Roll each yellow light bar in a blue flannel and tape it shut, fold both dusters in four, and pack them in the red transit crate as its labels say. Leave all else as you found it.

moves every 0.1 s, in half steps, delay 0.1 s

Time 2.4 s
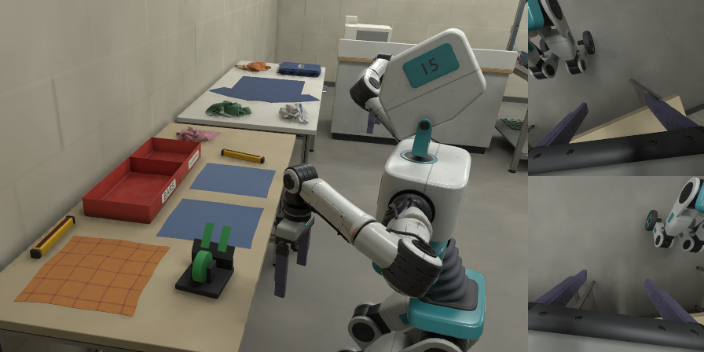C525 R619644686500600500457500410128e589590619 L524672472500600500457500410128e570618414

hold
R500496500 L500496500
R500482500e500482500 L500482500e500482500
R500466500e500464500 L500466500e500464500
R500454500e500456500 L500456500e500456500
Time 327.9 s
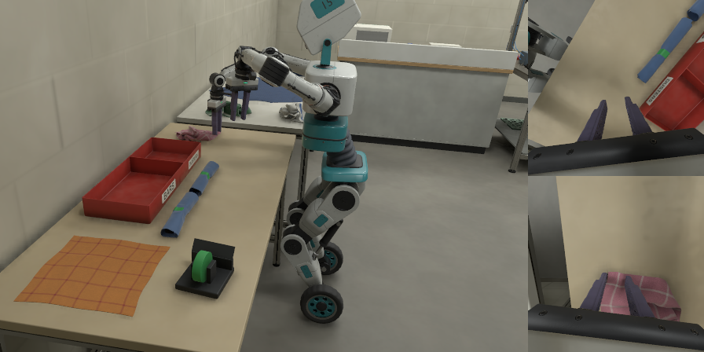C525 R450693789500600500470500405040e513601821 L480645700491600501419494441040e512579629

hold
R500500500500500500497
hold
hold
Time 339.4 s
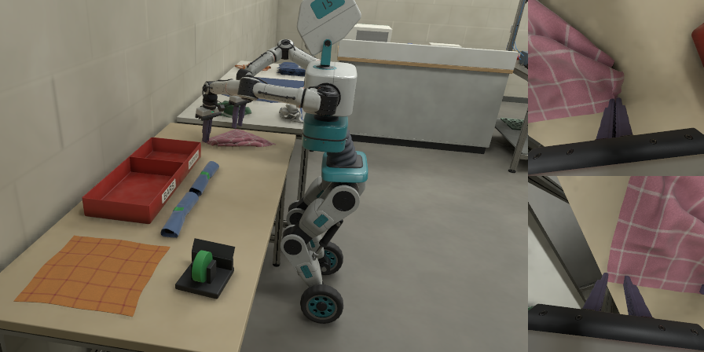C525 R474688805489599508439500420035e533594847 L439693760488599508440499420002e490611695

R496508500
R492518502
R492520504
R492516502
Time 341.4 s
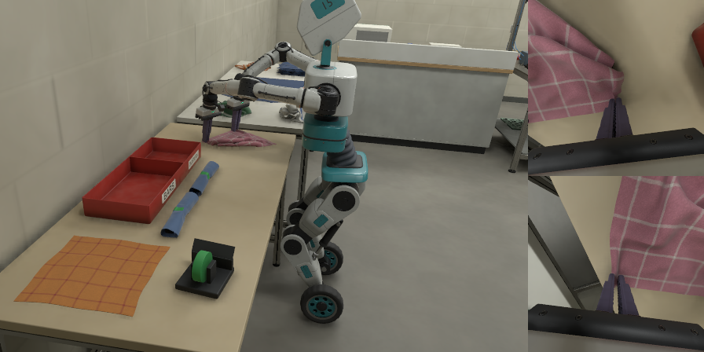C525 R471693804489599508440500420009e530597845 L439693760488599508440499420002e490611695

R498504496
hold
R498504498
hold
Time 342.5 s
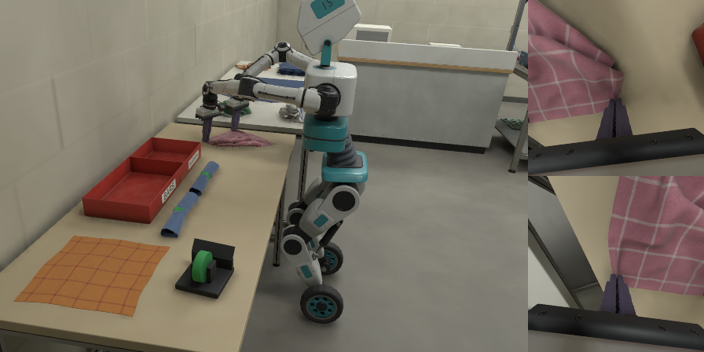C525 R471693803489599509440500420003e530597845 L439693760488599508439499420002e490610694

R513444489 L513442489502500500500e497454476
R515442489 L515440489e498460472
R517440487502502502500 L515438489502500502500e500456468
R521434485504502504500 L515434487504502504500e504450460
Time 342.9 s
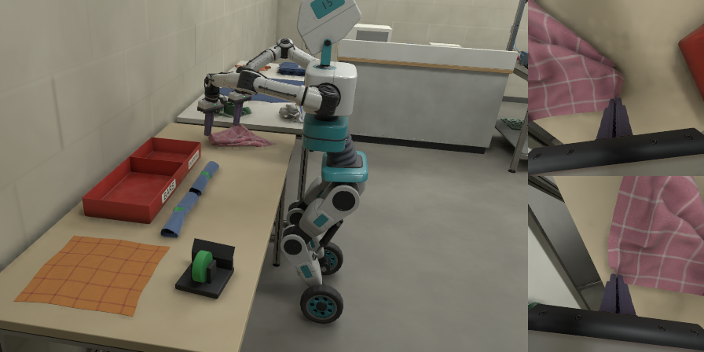C525 R474681801488599509440500420003e533590846 L442681757488599509439500420002e490600688

R523430485506502506500 L517432487504502506500
R523430483506502508500e520456493 L517430487506502506500
R523430483506504508500 L519428487506504506500
R523428483506504506500 L519428487506504508500
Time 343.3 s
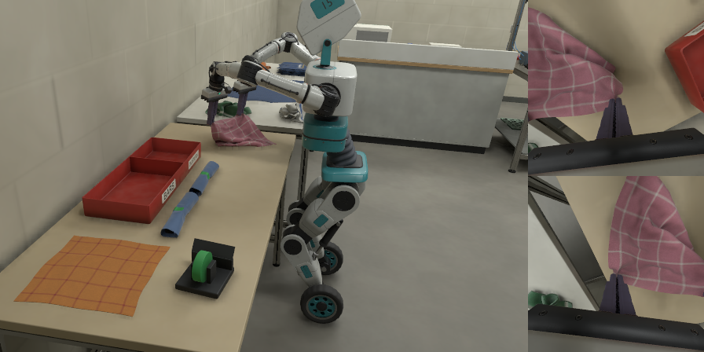C525 R479665797483598513438500421003e537581844 L446665754483598514438500421002e491589678

R523428483506502506500 L519430487506502508500
R523430485506502508500 L519428487506502506500e518458463
R523430485506504508500 L517428485504504506500e520458467
R525428482506504506500 L519428487504504506500
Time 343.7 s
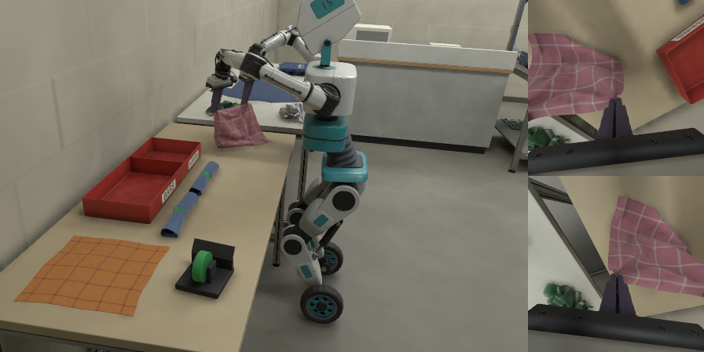C525 R484649794477596519436500423003e542573842 L450649751478596519436501423002e495580669

R523428483506502506500 L519430487506502508500
R523428483506502508500e523460481 L517430485506502508500
R525428482506504508500e525460478 L517428487506504506500
R525428482506504506500e523464477 L519428487504504506500
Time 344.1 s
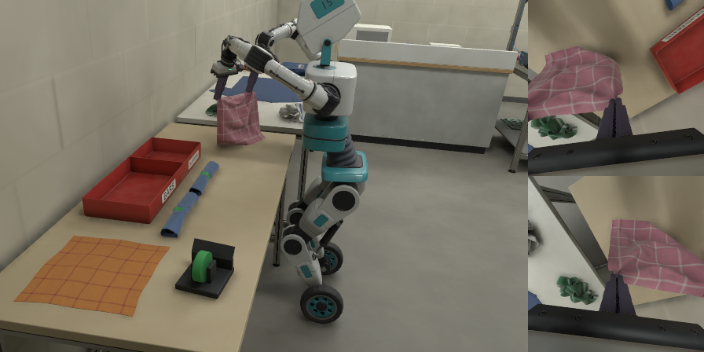C525 R490633790473593524435500424003e546564838 L454633748473593524435500424002e500574661

R523430483506502506500e521466477 L519428487504502508500
R521434485504502506500e521468479 L517434487506502508500
R513460491502502504500 L511460491
R504488498 L504488498
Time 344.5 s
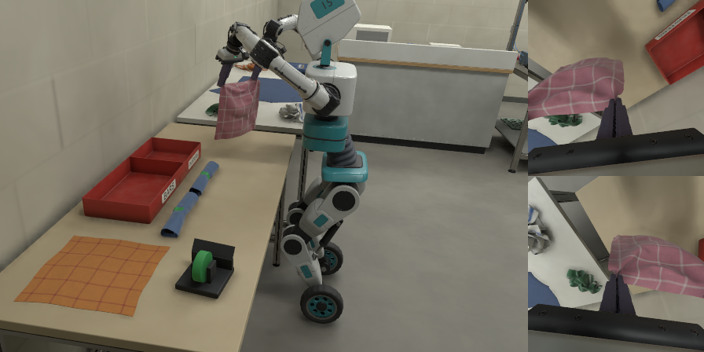C525 R494619786469591528433500425003e550559834 L458619746469591528433500425002e503570657

hold
hold
hold
hold
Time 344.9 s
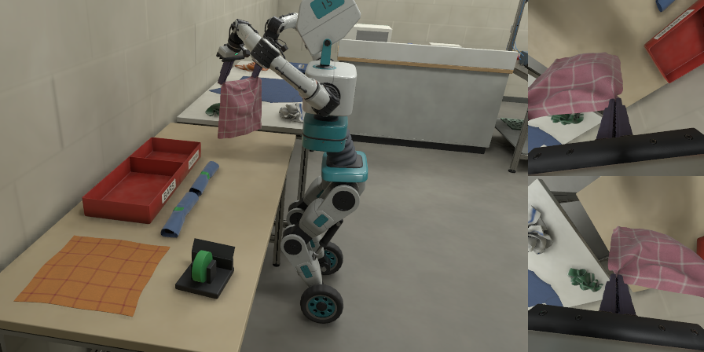C525 R495618786469591528433500426003e551558834 L458618745469591528433500426002e504569656

hold
L500502500
hold
hold
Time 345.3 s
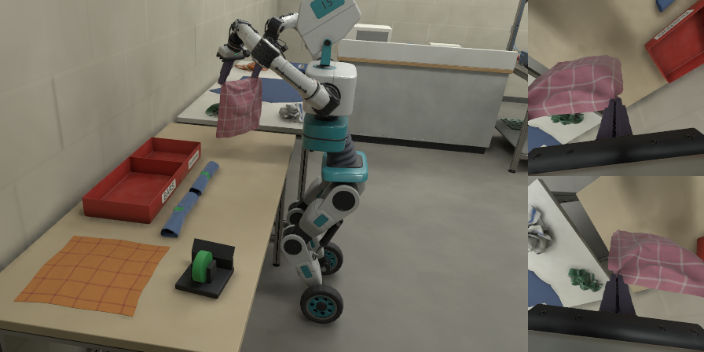C525 R495618786469591528433500426003e551558834 L458618745469591528433500426002e504569656

hold
hold
hold
hold
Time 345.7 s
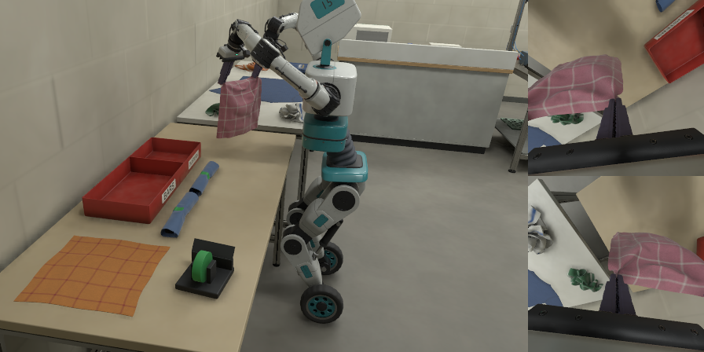C525 R495618786469591528433500426003e551558834 L458618745469591528433500426002e504569656

hold
hold
hold
hold
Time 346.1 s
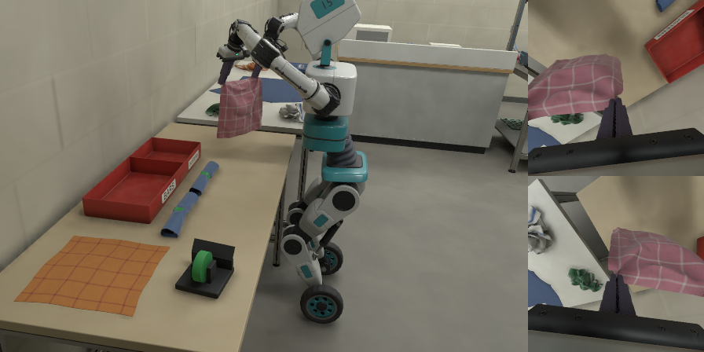C525 R495618786469591528433500426003e551558834 L458618745469591528433500426002e504569656

hold
hold
hold
hold
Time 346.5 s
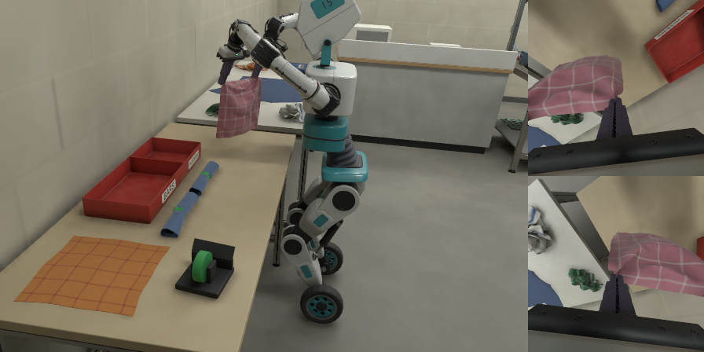C525 R495618786469591528433500426003e551558834 L458618745469591528433500426002e504569656

hold
hold
hold
hold
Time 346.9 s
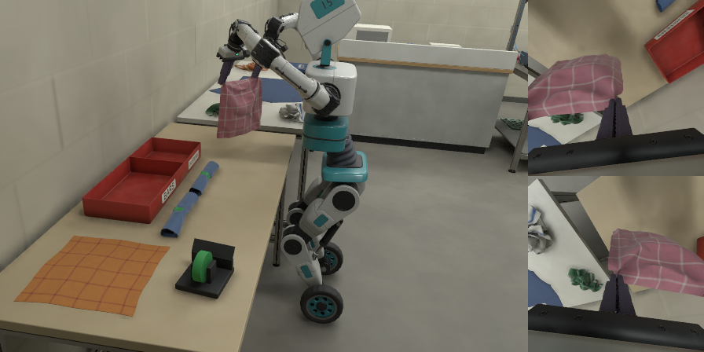C525 R495618786469591528433500426003e551558834 L458618745469591528433500426002e504569656

hold
hold
hold
hold
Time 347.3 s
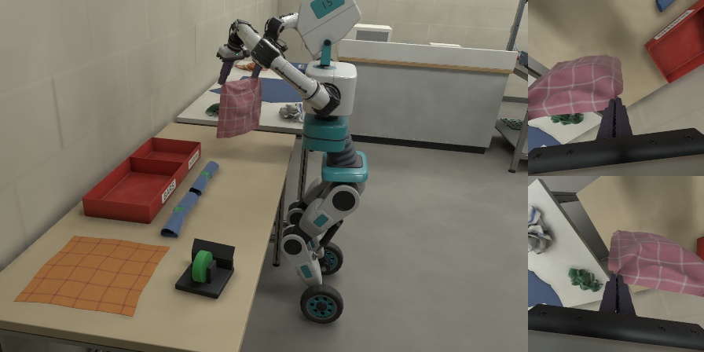C525 R495618786469591528433500426003e551558834 L458618745469591528433500426002e504569656

hold
hold
hold
hold
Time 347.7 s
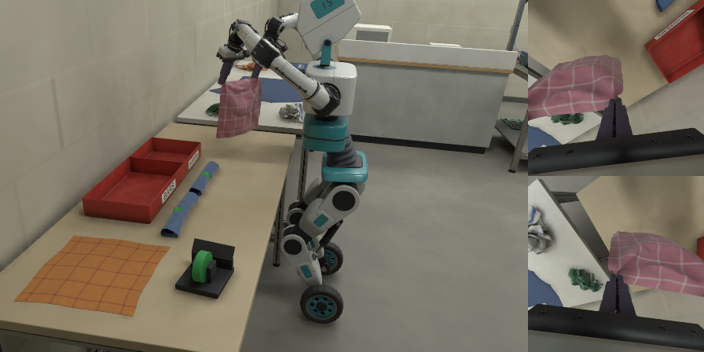C525 R495618786469591528433500426003e551558834 L458618745469591528433500426002e504569656

hold
hold
hold
R504520496498500498500 L504520496498500498500
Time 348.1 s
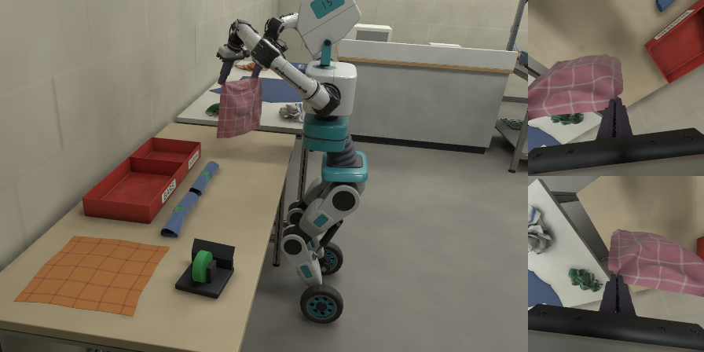C525 R495618786469591528433500426003e551558834 L458618745469591528433500426002e504569656

R508540494496500494500 L508540494496500494500
R508548494496500492500 L507548492494500492500e494508500
R509546491494500492500 L509548491494502492500
R513544487494500492500 L515544489494502494500
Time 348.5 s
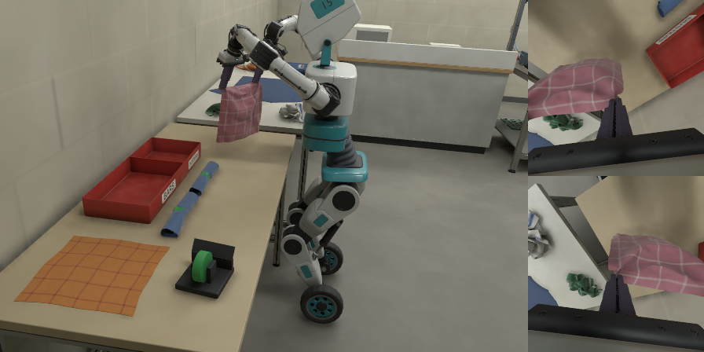C525 R496626785473593525433500426003e548561835 L460626744472593525433500426002e502571656

R517542485494500494500 L517542485494500494500
R521538481494500494500 L519538481494500492500
R523536479494500492500 L523536479494500492500
R525536476494500492500 L525536476494500492500
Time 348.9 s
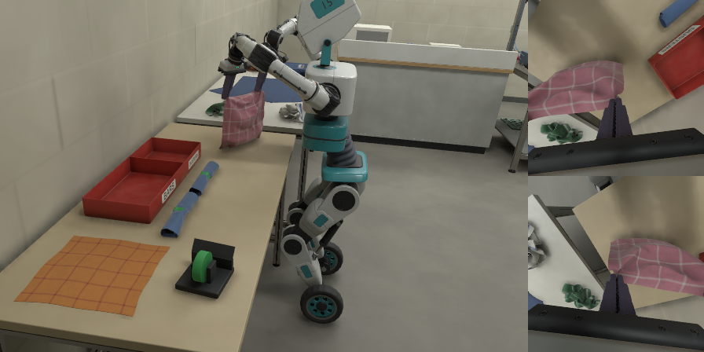C525 R500635781477595521433500426003e545563836 L464635741477595521433500426002e501574654

R527534476494500492500 L527536476494500492500
R527534476494500492500e494502494 L527534476494500492500e503502488
R527534476494500492500 L527534476494500492500
R527532476494500494500 L529532476494500492500
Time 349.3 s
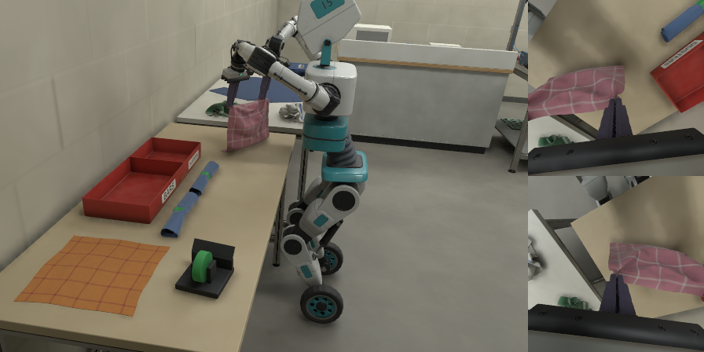C525 R506643776482597516433500426003e542564834 L469643735482597516433500426002e501575652

R527532476492500494500 L528532474494500492500
R529532476492500493500 L526532474494500492500
R528532474493500490500 L526532474494500492500
R528530472494500492500 L528532474494500492500
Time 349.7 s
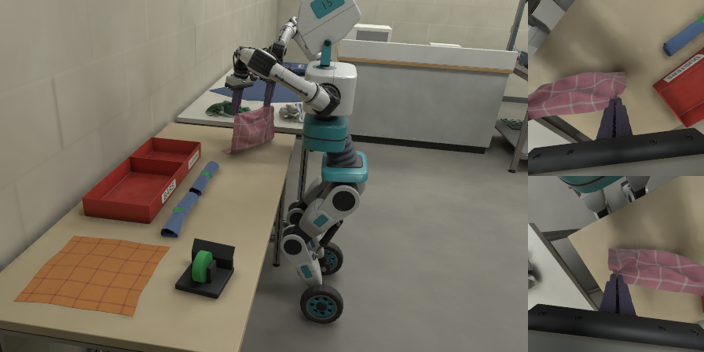C525 R512650770487599511433500426003e539566833 L476651730487599511433500426002e501577649

R528530474494500492500 L528530474494500492500
R528530474494500492500 L528530474492500493500
R528532474494500492500 L528530474492500493500
R528530474492500493500 L530530474494500492500e502504492
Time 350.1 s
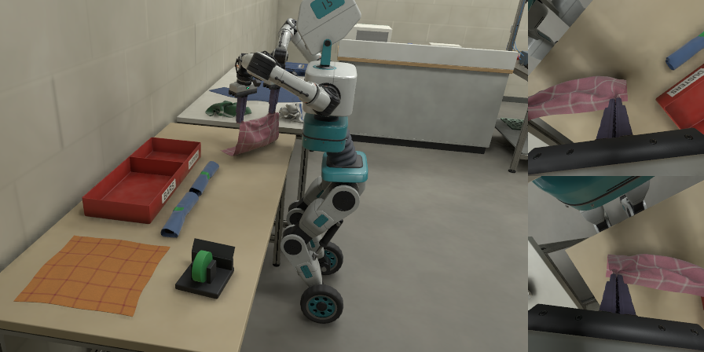C525 R518657764493600507433500426003e535568830 L482657724493600506433500426002e501580647

R528530474492500493500 L530530474494500492500e501504490
R528530474494500492500 L528530474494500492500e500508492
R527528476494500492500 L527528476494500492500e498508492
R517516485 L515516485e500504494
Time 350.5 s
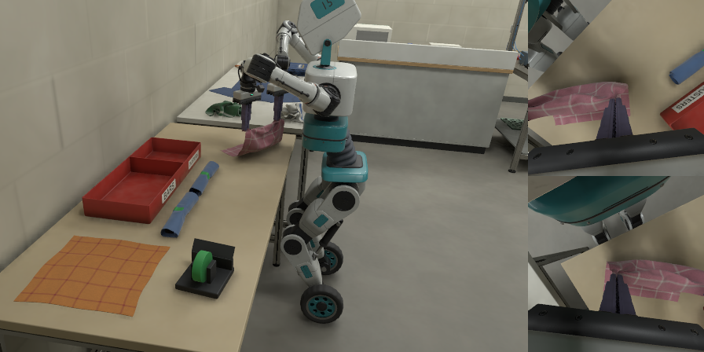C525 R525664759499600501433500426003e531571828 L489664718498600501433500426002e501581645

L506506496
L502500500500502498500
hold
L498500500500500500500
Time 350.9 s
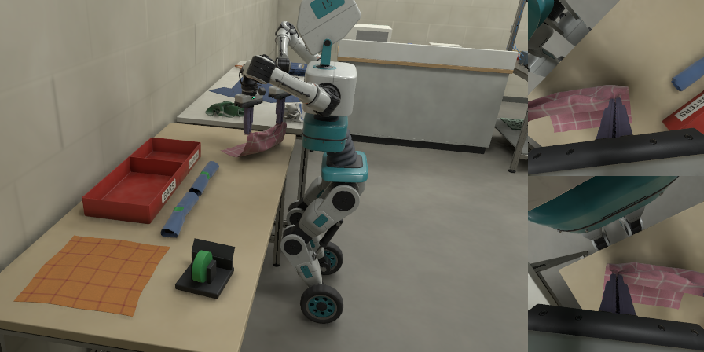C525 R526665758500600500433500426003e530571828 L490665717500600500433500426002e501581644

hold
hold
R487508511 L487508511
R473516522 L473514522
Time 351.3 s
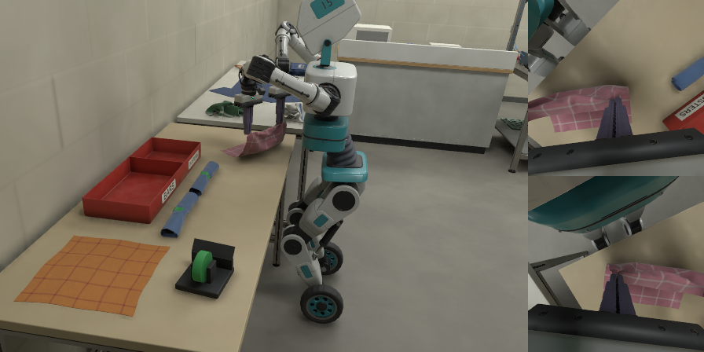C525 R525666758500600500433500426003e530572828 L489666718500600500433500426002e500582645

R468518526 L468518526
R467516524 L469516524
R469516522 L471516524
R471518524e503510514 L471518524
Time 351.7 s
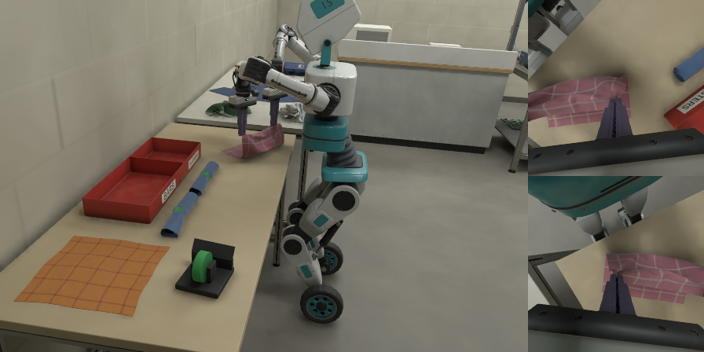C525 R518670764500600500433500426003e530576833 L482670723500600500433500426002e496584652

R473522522 L473522522
R477524519 L475524520
R479526519 L477526517
R479526517 L481526517
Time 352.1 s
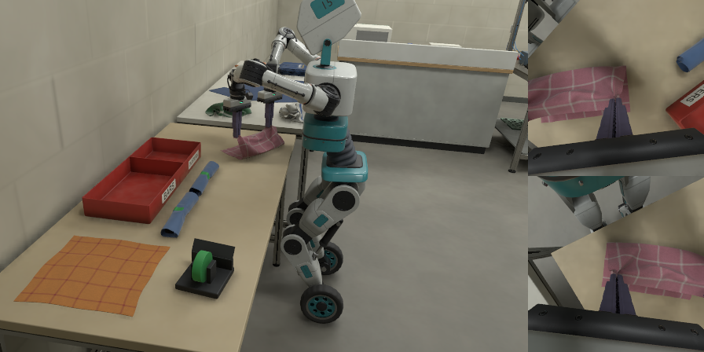C525 R513675768500600500433500426003e530579836 L476675728500600500433500426002e493588657

R481528515 L483528517e491512523
R483528515 L483528515e493508522
R485526515 L485526513e493512518
R487524513 L487526513
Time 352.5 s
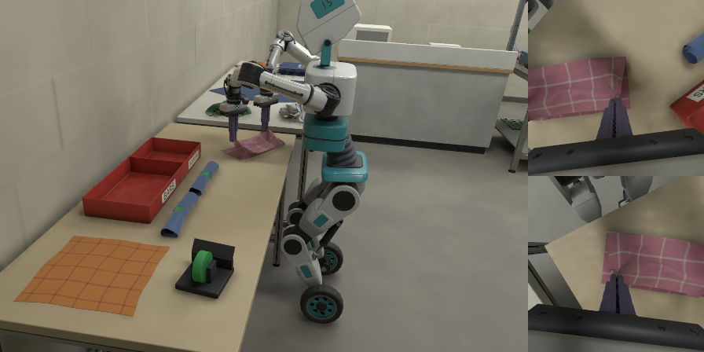C525 R509681772500600500433500426003e529583837 L473681731500600500433500426002e492591662

R491526509 L489526509
R493526508 L490524507
R493524508 L490524507
R492522506 L492524506
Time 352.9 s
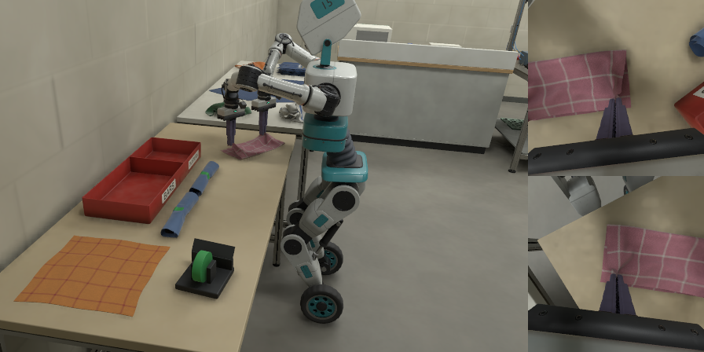C525 R507687774500600500433500426003e528587838 L470687733500600500433500426002e490595665

R492522506 L494524506
R496522506 L494522504
R498514504 L496512502
R498504500
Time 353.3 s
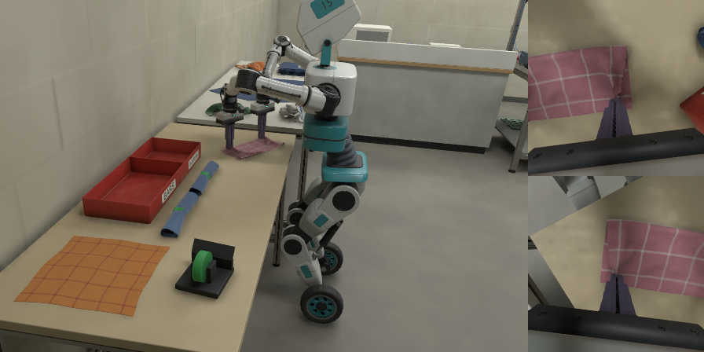C525 R506691775500600500433500426003e527589838 L469691734500600500433500426002e489597666

L500500500
hold
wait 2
R500506500 L500506500
R500510500500500500507 L500510500500500500510
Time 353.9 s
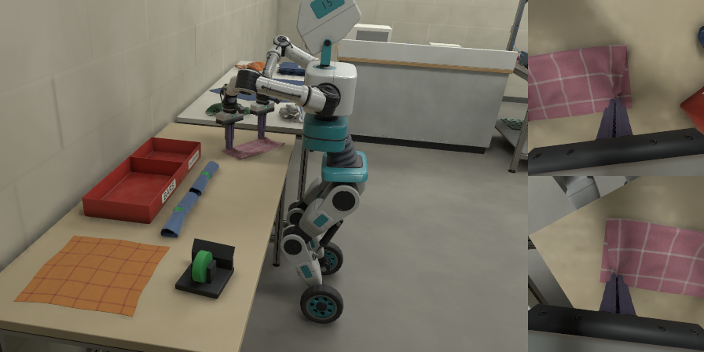C525 R506692775500600500433500426003e527589838 L469692734500600500433500426002e489598667

R502508502 L498508498500500500507
R502504504500500500514e502494500 L496504496500500500515
R504502504 L496500496
R504500504500500500510 L498500496500500500513
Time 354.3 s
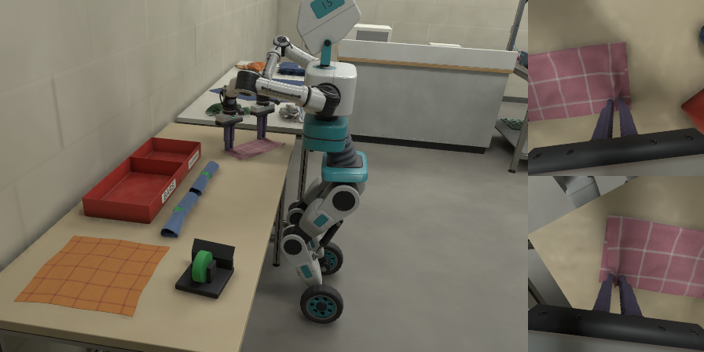C525 R506693775500600500433500426017e527589838 L469693733500600500433500426010e489598666

R504500504 L496500496
R504500506500500500509 L496500496500500500509
L496500494
R502496504 L498496496
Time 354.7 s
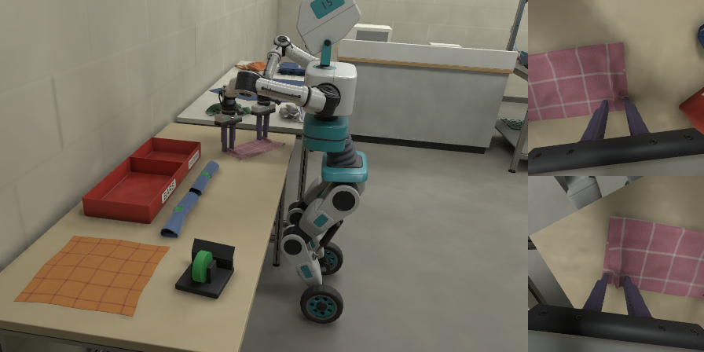C525 R507693776500600500433500426034e528589839 L468693732500600500433500426034e489599665

R502476504 L498476498
R502454502 L498454498e508472494
R504446502 L500444498e510466493
R502448502 L500448498
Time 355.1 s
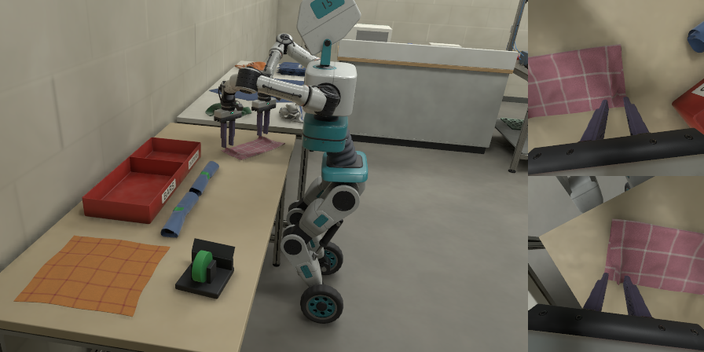C525 R508684777500600500433500426034e531585841 L467684732500600500433500426034e490594664

R500468500 L498468500
hold
hold
hold
